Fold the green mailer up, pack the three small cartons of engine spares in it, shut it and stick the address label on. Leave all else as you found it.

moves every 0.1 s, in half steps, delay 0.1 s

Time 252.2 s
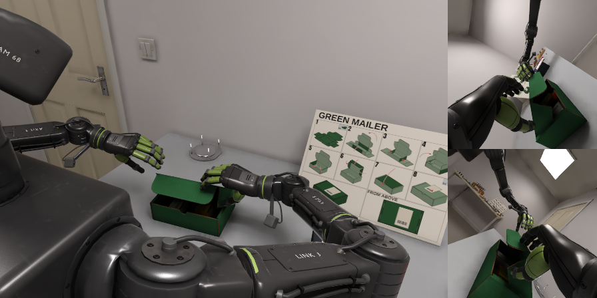C530 R493631420439569539430430514059t515508624i522581625m504583626r488577622l473579609e554597330 L445623440563577510429552548074t515498625i521409625m504409625r488408622l473408608e334593412

L502498496e507540492
Le508542491
Le511542491
Le513544490
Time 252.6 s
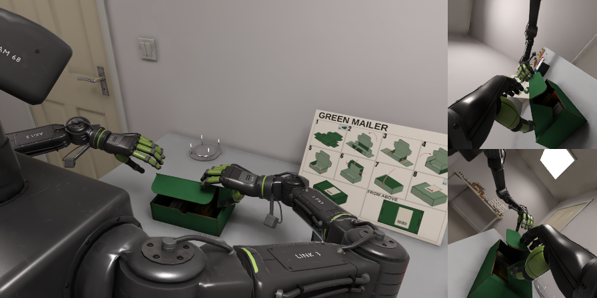C530 R493631420439569539430430514059t515508624i522581625m504584625r488577622l473579609e554597330 L445623440563577511429552548074t515498625i521409625m504409625r488408622l473408608e335602410

Le516548488
Rm500497500 L502496499499498503500t500505500i500495500m500495500r500496500l500494498e520546491
L505494509494492510500e520522503
L510492517490484519500r500496500e517492518
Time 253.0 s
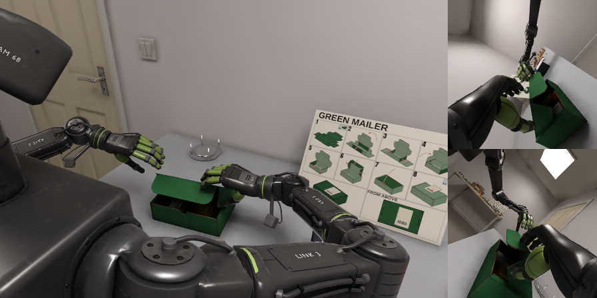C530 R493631420439569539430430514060t515508624i522581625m504584625r488577622l473579609e554597330 L445623440562578511428551546079t515500625i521406626m504406625r488406622l472406607e339610408

L510490522491482521500
L511490519491482521500
L510490517491482521500
L510490517493482520500
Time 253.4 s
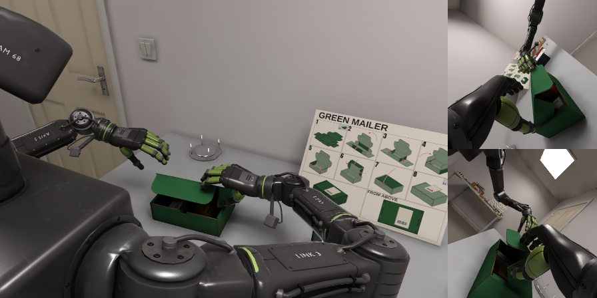C530 R493632420439569539430430514060t515508624i522581625m504584625r488577622l473579609e554597330 L447622445547588512415541533084t515503625i521404626m504404625r488403622l472403606e342605414

L510492517493482520500
L511492519490482522500
L518492527486476531500
L529494532483468539500
